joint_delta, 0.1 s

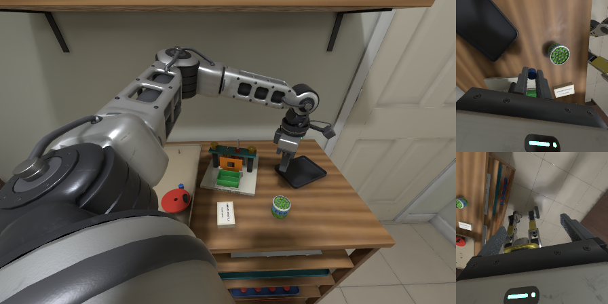R joints 138 45 -107 107 -53 98 -120, 361 -181 365, 0 0 -100, 0 -100 0, 110. L joints 105 52 -114 93 -81 78 -28, 475 290 136, -1 0 -100, -91 -41 0, 17. Torso joints 447. Base. Head 53 37. Camera 92 70 494, 48 64 -60, 80 -60 0

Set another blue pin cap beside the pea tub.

R500500500500500500500500 L455431493470490450540484 E499500
